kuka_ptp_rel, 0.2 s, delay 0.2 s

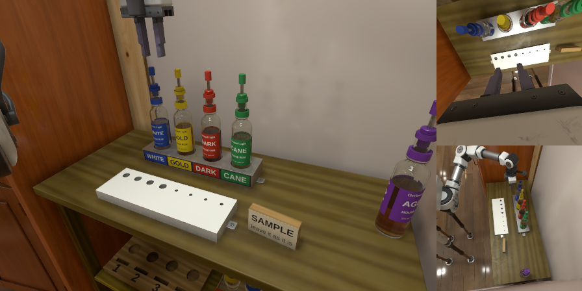R joints -70 112 72 103 65 101 139, 678 103 370, 1 1 -100, 4 -100 -1, 33. Torso joints 646. Base. Camera 176 -319 457, 78 40 -48, 44 -90 -4

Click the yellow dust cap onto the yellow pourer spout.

PTP_REL {A1 -0.05, A2 0.00, A3 -0.03, A4 0.03, A5 -0.01, A6 0.00, A7 0.01}
